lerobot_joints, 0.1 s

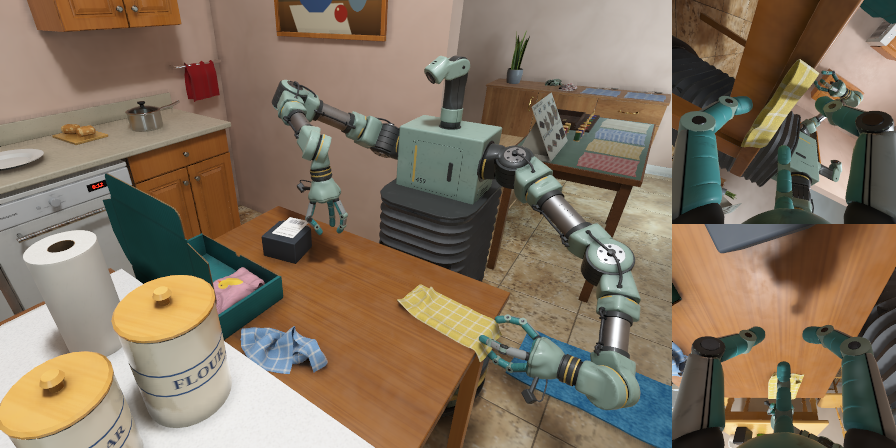R joints 127 40 -124 115 -84 73 72, 438 -160 132, 1 18 -98, -86 50 8, 49, tips 0 -33 147, 28 16 146, -28 16 146. L joints 62 56 -91 48 -53 124 -105, 455 342 4, -11 -98 -14, 85 -16 50, 80, tips 0 48 146, 42 -24 147, -41 -24 147. Torso joints 252. Base. Camera 1215 463 710, -69 -53 -50, -61 80 -1
{"right_j1.pos": 126.8, "right_j2.pos": 39.6, "right_j3.pos": -123.8, "right_j4.pos": 115.3, "right_j5.pos": -83.5, "right_j6.pos": 73.4, "right_j7.pos": 71.9, "right_grip.pos": 35, "right_thumb_x.pos": 0.0, "right_thumb_y.pos": -33.0, "right_thumb_z.pos": 146.6, "right_index_x.pos": 28.4, "right_index_y.pos": 16.3, "right_index_z.pos": 146.5, "right_middle_x.pos": -28.1, "right_middle_y.pos": 16.0, "right_middle_z.pos": 146.3, "left_j1.pos": 61.8, "left_j2.pos": 56.3, "left_j3.pos": -90.9, "left_j4.pos": 48.0, "left_j5.pos": -53.0, "left_j6.pos": 124.1, "left_j7.pos": -104.7, "left_grip.pos": 56, "left_thumb_x.pos": 0.0, "left_thumb_y.pos": 47.9, "left_thumb_z.pos": 146.5, "left_index_x.pos": 41.6, "left_index_y.pos": -24.2, "left_index_z.pos": 146.7, "left_middle_x.pos": -41.4, "left_middle_y.pos": -23.7, "left_middle_z.pos": 146.8, "t1.pos": 252.4, "forward.pos": 0.0, "left.pos": 0.0, "turn_left.pos": 0.0}

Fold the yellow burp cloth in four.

{"right_j1.pos": 126.7, "right_j2.pos": 39.6, "right_j3.pos": -123.9, "right_j4.pos": 115.3, "right_j5.pos": -83.6, "right_j6.pos": 73.2, "right_j7.pos": 72.0, "right_grip.pos": 35, "right_thumb_x.pos": 0.0, "right_thumb_y.pos": -33.3, "right_thumb_z.pos": 146.7, "right_index_x.pos": 28.1, "right_index_y.pos": 16.6, "right_index_z.pos": 146.6, "right_middle_x.pos": -28.4, "right_middle_y.pos": 16.2, "right_middle_z.pos": 146.3, "left_j1.pos": 62.5, "left_j2.pos": 56.4, "left_j3.pos": -93.3, "left_j4.pos": 49.5, "left_j5.pos": -49.9, "left_j6.pos": 122.2, "left_j7.pos": -104.4, "left_grip.pos": 56, "left_thumb_x.pos": 0.0, "left_thumb_y.pos": 48.1, "left_thumb_z.pos": 146.5, "left_index_x.pos": 41.9, "left_index_y.pos": -24.3, "left_index_z.pos": 146.7, "left_middle_x.pos": -41.2, "left_middle_y.pos": -24.2, "left_middle_z.pos": 146.8, "t1.pos": 253.4, "forward.pos": 0.1, "left.pos": 0.0, "turn_left.pos": 0.0}
